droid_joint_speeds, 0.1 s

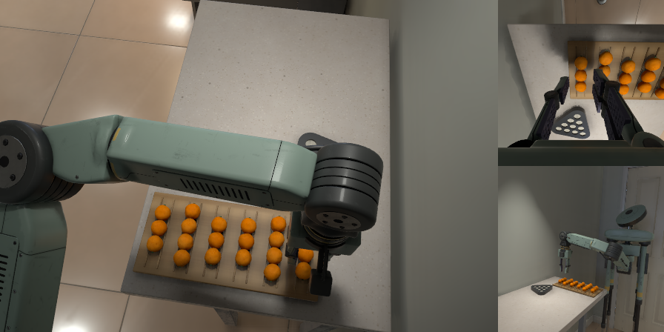R joints 4 114 77 98 64 98 83, 478 -404 101, 0 0 -100, 17 98 0, 39. Torso joints 568. Camera 330 -307 713, 43 -1 -90, -3 -100 0

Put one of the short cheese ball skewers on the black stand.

[-0.02, -0.18, 0.17, 0.23, 0.20, -0.20, -0.02, 0.68, 0.001]
